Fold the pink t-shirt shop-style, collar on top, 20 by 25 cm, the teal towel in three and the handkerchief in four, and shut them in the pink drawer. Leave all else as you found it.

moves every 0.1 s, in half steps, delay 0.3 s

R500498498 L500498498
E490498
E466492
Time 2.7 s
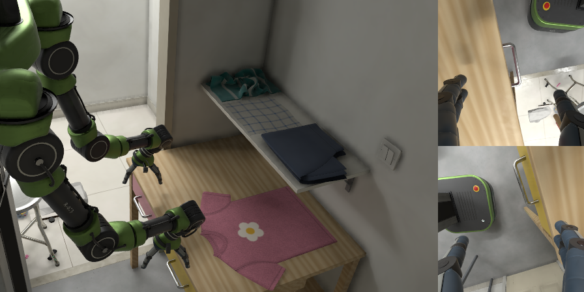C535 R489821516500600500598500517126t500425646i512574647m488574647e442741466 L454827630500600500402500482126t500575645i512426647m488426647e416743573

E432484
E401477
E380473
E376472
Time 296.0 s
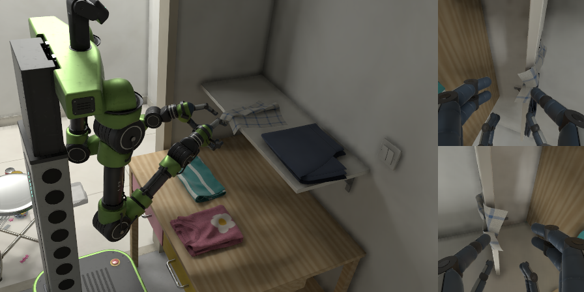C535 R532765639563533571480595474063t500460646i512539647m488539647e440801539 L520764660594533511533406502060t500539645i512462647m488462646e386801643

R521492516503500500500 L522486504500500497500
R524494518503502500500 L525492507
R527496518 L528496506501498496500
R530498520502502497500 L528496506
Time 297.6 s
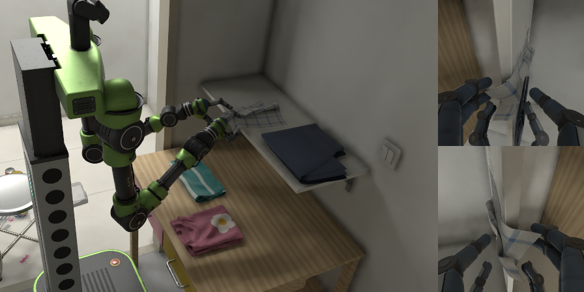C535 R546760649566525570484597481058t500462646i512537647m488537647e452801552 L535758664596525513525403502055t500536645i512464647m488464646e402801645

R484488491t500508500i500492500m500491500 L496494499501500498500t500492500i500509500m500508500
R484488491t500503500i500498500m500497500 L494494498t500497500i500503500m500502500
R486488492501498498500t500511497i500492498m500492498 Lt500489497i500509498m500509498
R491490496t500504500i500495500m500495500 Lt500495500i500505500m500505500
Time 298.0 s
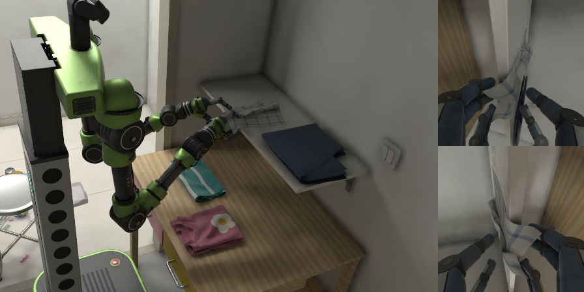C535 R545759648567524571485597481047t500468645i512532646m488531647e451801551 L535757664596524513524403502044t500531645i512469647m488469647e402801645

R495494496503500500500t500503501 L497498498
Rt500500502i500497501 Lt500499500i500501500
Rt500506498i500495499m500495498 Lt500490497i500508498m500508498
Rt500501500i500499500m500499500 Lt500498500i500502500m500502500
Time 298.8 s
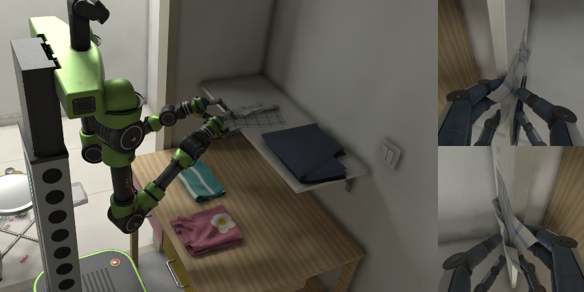C535 R543757647567522571486597483024t500479644i512521646m488520646e449801549 L534756664596523513523403501017t500516643i512482645m488482645e401801645

hold
Rt500502500i500498500m500499500 Lt500499500i500501500m500501500
Rt500503499i500498499m500498499 Lt500498500
R498500499t500501500i500499500m500499500 L498500499t500499500i500500501m500501500
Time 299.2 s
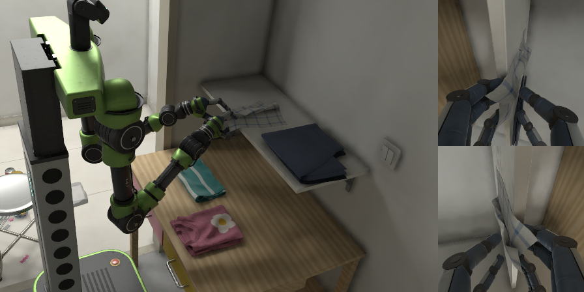C535 R543757647567522571486597483028t500477645i512522647m488522646e449801549 L534756664596523513523403501025t500522645i512480646m488479647e401801645

Rt500501500i500499500m500499500 L496500499t500498500i500501500m500501500
R497502498t500507498i500494499m500495499 L496502499t500492497i500506498m500506498
Rt500504500i500496500m500496500 Lt500496500i500505500m500505500
R497502498t500503500i500496500m500496500 Lt500497501
Rt500502502i500497501m500497501 L497500500t500499502i500503501m500503501
R498502499497500500500t500503501i500496501m500496501 L496502499t500499500i500502500m500501500
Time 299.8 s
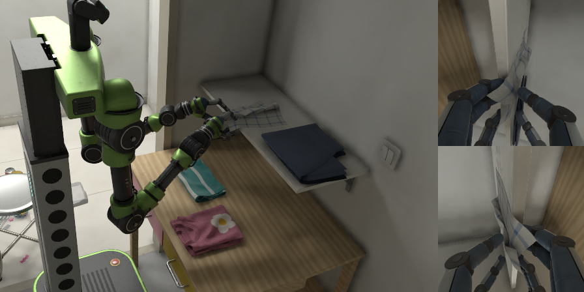C535 R543757647567522571486597483019t500482644i512518646m488518646e449801549 L534757664596523513523403501016t500516644i512483646m488483646e401801645

R497500498t500504500i500495500m500496500 Lt500491497i500508498m500507498
R497500498t500506500i500494500m500495500 L496500499499500502500t500495500i500505500m500505500
R497500498t500505500i500494500m500495500
R497502498t500505500i500495500m500495500 L496500499t500498501i500503501m500503501
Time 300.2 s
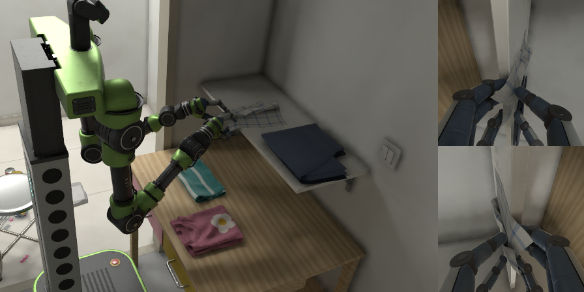C535 R542758647567523571485597482012t500485646i512514647m488515647e449801549 L534757664596524513524403501011t500514645i512486647m488486646e400801645

Rt500505500i500494500m500495500 Lt500496500i500504500m500504500
Rt500505500i500494500m500494500 Lt500495500i500505500m500505500
Rt500505500i500494500m500495500 Lt500495500i500505500m500505500
Rt500506499i500494499m500494499 Lt500495500i500506500m500505500
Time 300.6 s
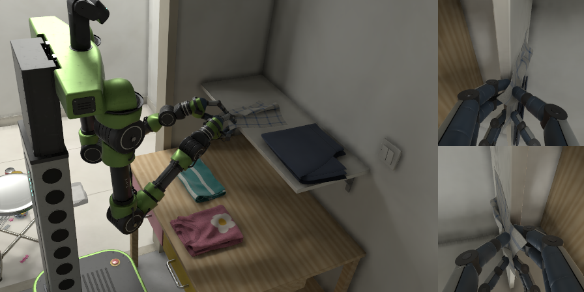C535 R542758646567523571485597482000t500491646i512508647m488509647e449801549 L533757664596524513524403502001t500509645i512492647m488491647e400801645

Rt500505498i500495498m500496498 Lt500498499i500507499m500506499
Rt500515493i500487494m500489495 Lt500492496i500508496m500506497
Rt500523487i500480490m500482491 Lt500482491i500515493m500513494
Rt500526484i500478488m500479489 Lt500474485i500520489m500519490
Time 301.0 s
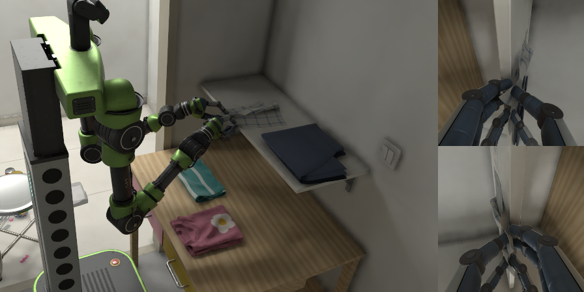C535 R542758646567523571485597482000t500493647i512505648m488506648e449801549 L533757664596524513524403502000t500507647i512494648m488494648e400801645

Lt500473484i500521488m500520489
hold
hold
R501488498 L500488503501498498500
R503476500501500498500 L501478506
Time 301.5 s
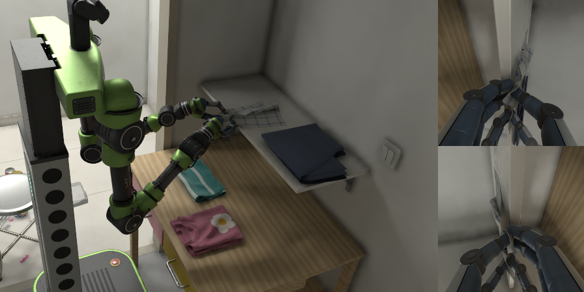C535 R542758646567523571485597482000t500496646i512503647m488504647e449801549 L533757664596524513524403502000t500506646i512495648m488496647e400801645

R506464499501500496500 L501468508502498497500
R507460500 L500462513504498498500
R508454499501502496500 L501458516504498498500
R507450498501502496500 L498454519504496498500
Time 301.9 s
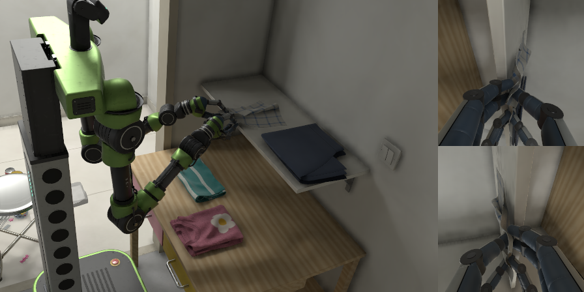C535 R543756647567523571486597482000t500496646i512503647m488504647e449801549 L534755664596524513524403501000t500506646i512495647m488496647e401801645

R510446497499502494500 L497450523504494498500
R512446494499502494500 L497448528505494496500
R514442491500502493500 L496446532505492496500
R517442488500504493500 L494444538507492498500
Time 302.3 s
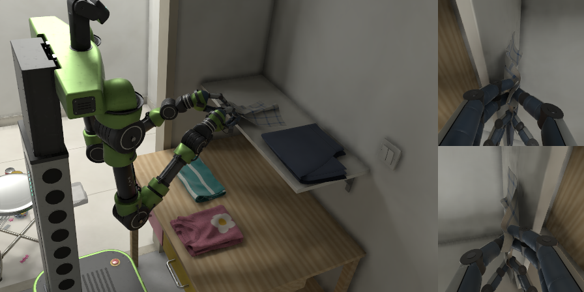C535 R544748648567521571488598482000t500496645i512503647m488504647e453801553 L535748666596522514522403500000t500506646i512495647m488496647e405801646

R518438486499506492500 L492442544507490498500
R521438483499506492500 L489442547507488498500
R522438481498506493500 L488442549507488498500
R517442491499504494500 L492442540505490496500i500522488
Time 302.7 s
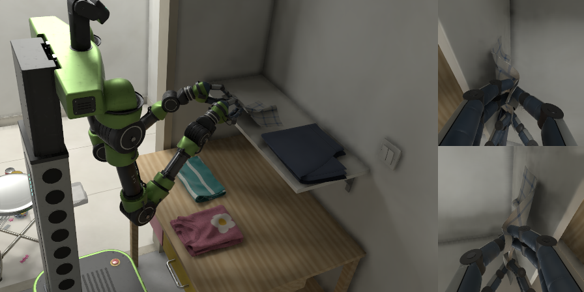C535 R546739649568519571491598482000t500495646i512502647m488506648e458800558 L536739669596521516521402499000t500507646i512495648m488496647e412800647

R516442495 L494444541505490496500
R514448498501504496500t500519490i500484492m500484492 L496448535504490498500
R514450498500504497500t500513494i500489495m500489495 L495450534504492498500
R512454497498504496500t500512494i500490495m500490495 L494452531504492498500
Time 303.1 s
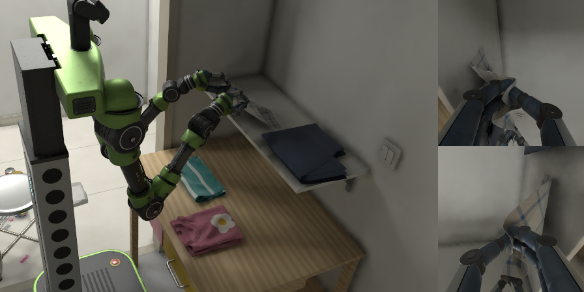C535 R550728647571517569494598481000t500496645i512502647m488505647e465798564 L534728678596518523520402496000t500503644i512495647m488497646e419798650

R512456497t500512494 L494456531504492498500
R511464498500502497500 L495462526503492500500
R507476498 L495476516
R501488498
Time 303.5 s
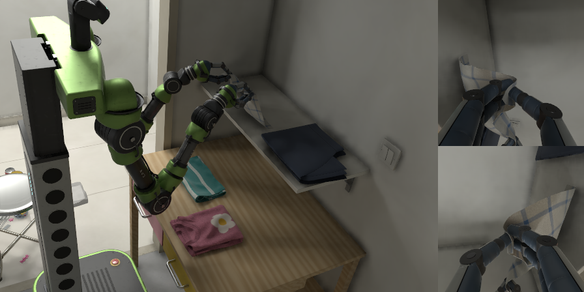C535 R553720647573516567496598481000t500496645i512503647m488505647e471795569 L534720684594516529519402495000t500503644i512495647m488497646e426796653

L497496500
hold
hold
hold
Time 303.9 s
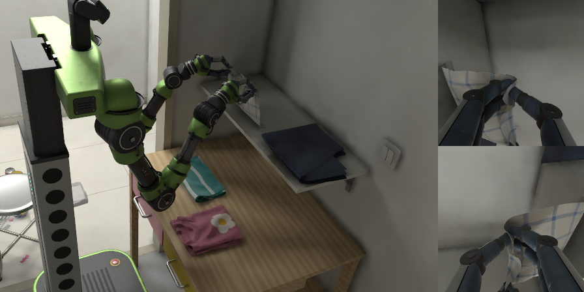C535 R555716647573516566496598481000t500496645i512503647m488505647e475793572 L533716687594516531519402495000t500503644i512495647m488497646e430794655

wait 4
B497500500
B489499500
B476497500
B463496500
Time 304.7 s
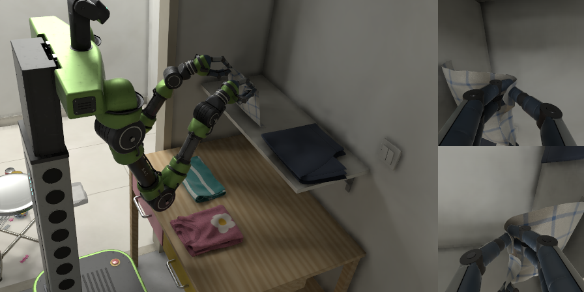C535 R555716647573516566497598481000t500496645i512503647m488505647e475793572 L534716687594516531519402495000t500503644i512495647m488497646e430794655

B452495500
B445494500
B441493501
B440493501
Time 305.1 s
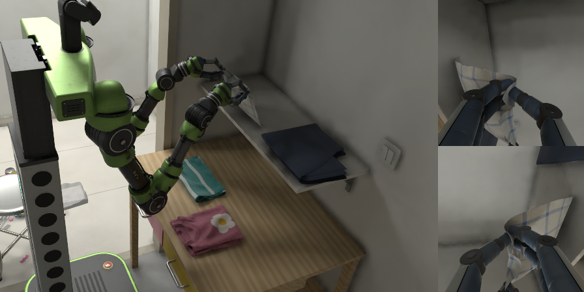C535 R545716640573516566496598481000t500496645i512503647m488505647e466793566 L524716681594516531519402495000t500503644i512495647m488497646e422794650

B442494500
B447495500
B455495500
B465496500
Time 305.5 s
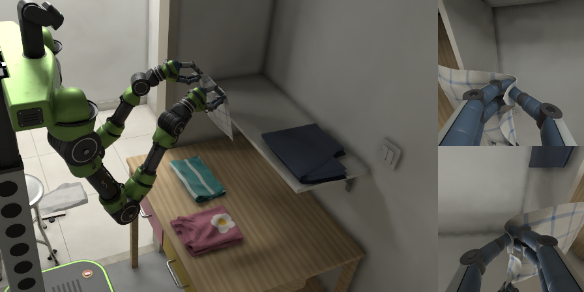C535 R522716625573515567497598481000t500496645i512503647m488505647e445793552 L501716666594516531519402495000t500503644i512495647m488497646e400794635

B478497500
B491499500
hold
Lt500478487
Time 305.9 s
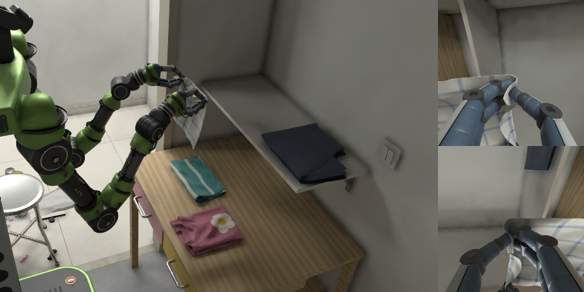C535 R507715615573515567497598481000t500496645i512503647m488505647e429793541 L485715655594516532519402494000t500503644i512495647m488497646e384794624

hold
hold
hold
hold
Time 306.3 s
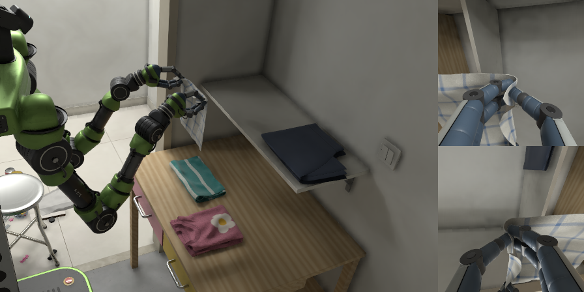C535 R508716616573516566496598481000t500496645i512503647m488505647e427793540 L486717656593517531519402495000t500503644i512495647m488497646e382794623

hold
hold
hold
hold
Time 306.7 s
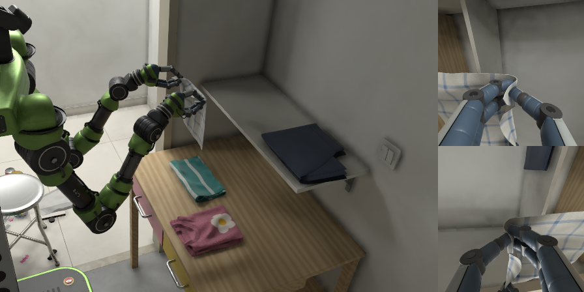C535 R506716615573515567497598481000t500496645i512503647m488505647e426793540 L485716655594516531519402495000t500503644i512495647m488497646e382794623

hold
hold
hold
hold
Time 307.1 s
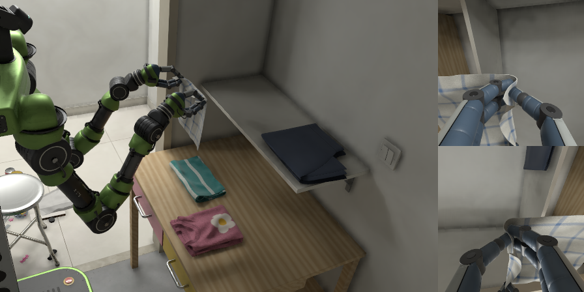C535 R507716615573515567497598481000t500496645i512503647m488505647e427793540 L485716655594516531519402495000t500503644i512495647m488497646e382794623

hold
hold
R488514496499498502500 L488514496499500502500
R478530493498498503500 L476530495498500503500
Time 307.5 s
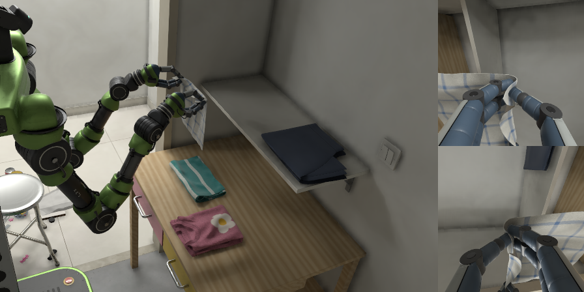C535 R507716615573516567497598481000t500496645i512503647m488505647e427793540 L485716655594516531519402495000t500503644i512495647m488497646e382794623

R470542490498496506500 L468542493498500506500
R467546487498496506500 L465546493498500506500
R464552488497496508500 L463550492497500508500
R464556488494496508500 L463556492497500508500
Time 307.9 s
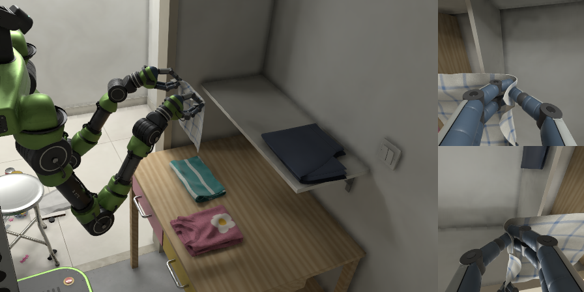C535 R505719614572517567495598480000t500496645i512503647m488505647e425794538 L483720655593518531520402496000t500503644i512495647m488497646e379795622

R463558486494494508500 L460558492496500509500
R460560487494494508500 L459562491496498509500
R458562486494494511500 L457562490494498511500
R458564486494494511500 L457564487496500512500
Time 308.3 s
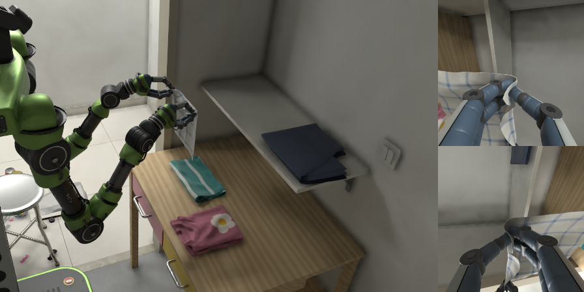C535 R498729612569522568491597477000t500496645i512503647m488505647e417798532 L477729654592523531525403497000t500503644i512495647m488497646e369798619

R458564486494494511500 L456564489496500512500
R458568486491496511500 L456566489494500511500
R459568484491496511500 L457566487493500512500
R458568483491496511500 L457566487493500512500
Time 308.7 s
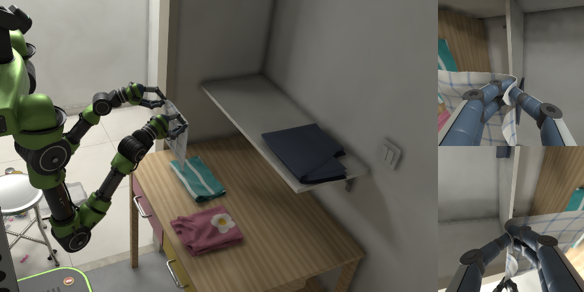C535 R491741610565529570486595474000t500496645i512503647m488505647e408800523 L469741652590530530531405500000t500503644i512495647m488497646e356801615

R458566483491494511500 L457566487493500515500
R458566483491494511500 L458568486493500515500
R459566484491494511500 L458566486493500515500
R459566484491496511500 L458566486495498514500
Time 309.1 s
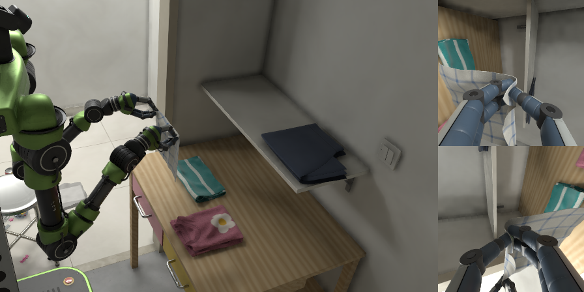C535 R483754607561537570481593468000t500496645i512503647m488505647e399801514 L461754650588538529538408504000t500503644i512495647m488497646e342801610

R461564485490496513500 L458564486495498514500
R462562484490496510500 L461562485495500514500
R464560485490496510500 L463560486493500512500
R464560485490496510500 L464558488493500512500
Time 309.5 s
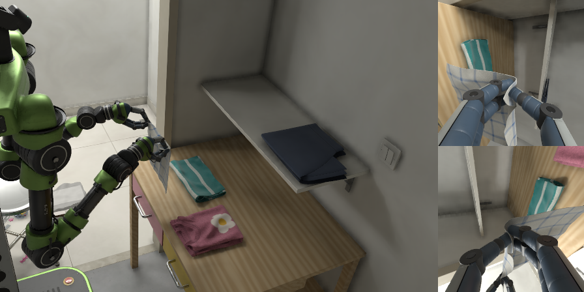C535 R476766604556545570475589463000t500496646i512503647m488505647e390801505 L454766647584547528546412508000t500503644i512495647m488497646e330800606

R465556486491496511500 L465558486495500514500
R468554486493496510500 L467556487495500514500
R470552487491496508500 L470552487496500512500
R471550488492496507500 L471548488494500511500
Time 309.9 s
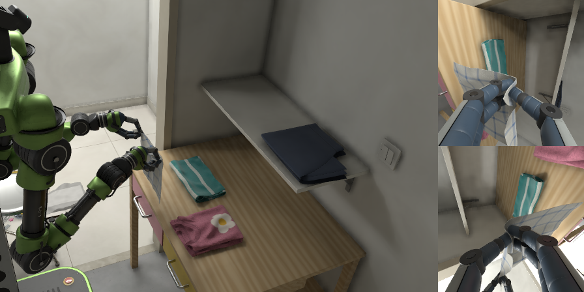C535 R469778602551552568471585457000t500495646i512503647m488505647e384799498 L447778645580554526553416511000t500503644i512495647m488497646e320797602

R474546488492498507500 L473546489496500509500
R474542488492498507500 L476544489496500509500
R479538489494498505500 L477538490497500508500
R480534490494498505500 L480534490497500508500
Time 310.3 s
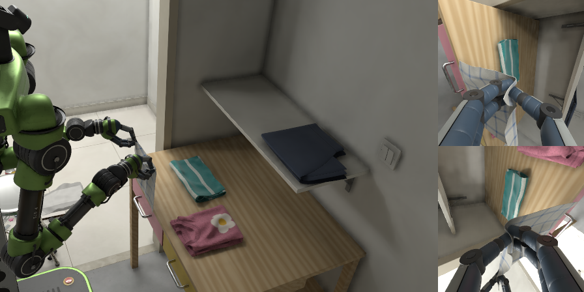C535 R464787599547558567467581452000t500495646i512503647m488505647e379797492 L441787642576561524559421514000t500503644i512495647m488497646e312794599

R488522493 L486522495
hold
L498502499
R500500500
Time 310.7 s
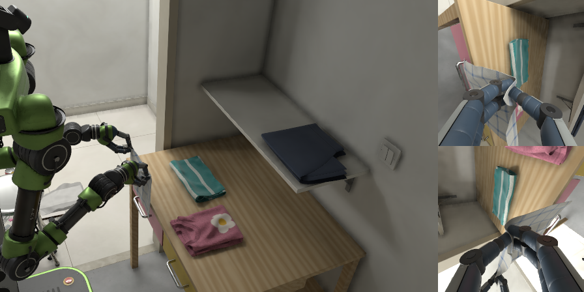C535 R460794597544562565465578448000t500495646i512503647m488505647e377795488 L437794641573565523563424516000t500503644i512496647m488497646e307791598

hold
hold
hold
hold
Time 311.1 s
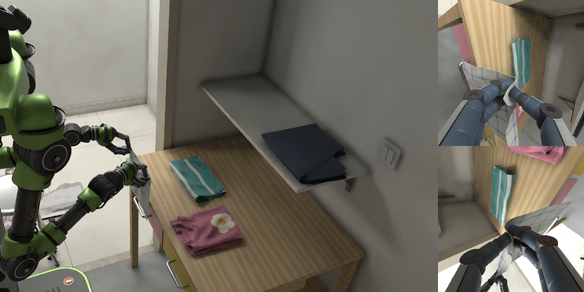C535 R460795597544563564465578448000t500495646i512503647m488505647e376795487 L437795640572565523563424516000t500503644i512496647m488497646e306791597

hold
hold
hold
hold
